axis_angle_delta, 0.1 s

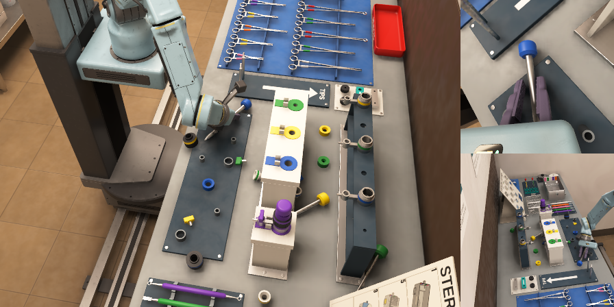R 450 -286 16, 36 64 -68, 87 -50 0, 20. Base. Camera 596 -1146 917, -11 62 -77, 98 18 0

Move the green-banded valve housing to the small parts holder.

position: 0.0 -0.1 0.4; rotation: -0.32 -0.07 -0.95 0.8
base: 0.0 0.0 0.0
